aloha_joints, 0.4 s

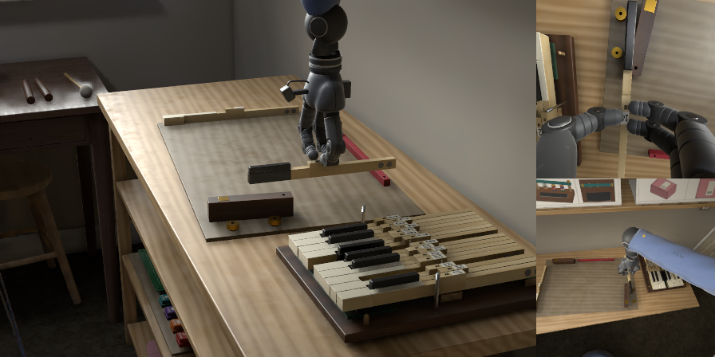R joints 113 49 -124 96 -72 13 47, 790 -421 115, 0 1 -100, 3 100 1, 6, tips 0 -15 159, 15 13 160, -15 13 161. Torso joints 678. Base. Camera 173 -1884 714, 30 88 -37, 94 -33 -1
[1.972, 0.860, -2.170, 1.682, -1.257, 0.225, 0.812, 0.04, 0.000, -0.015, 0.159, 0.015, 0.013, 0.160, -0.015, 0.013, 0.161, 0.678, 0.000, 0.000, 0.000]

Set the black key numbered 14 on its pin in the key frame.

[2.009, 0.947, -2.235, 1.549, -1.272, 0.248, 0.575, 0.00, 0.000, -0.007, 0.154, 0.015, 0.007, 0.157, -0.015, 0.007, 0.157, 0.678, 0.000, 0.000, 0.000]
